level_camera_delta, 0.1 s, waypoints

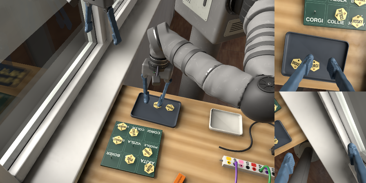R -127 444 692, 0 100 0, -82 0 57, 124. L 61 626 531, -5 99 -15, -95 0 31, 34. Camera 1532, 0 74 68, 100 0 0

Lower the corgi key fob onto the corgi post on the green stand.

R500500500 L519523515501485500500
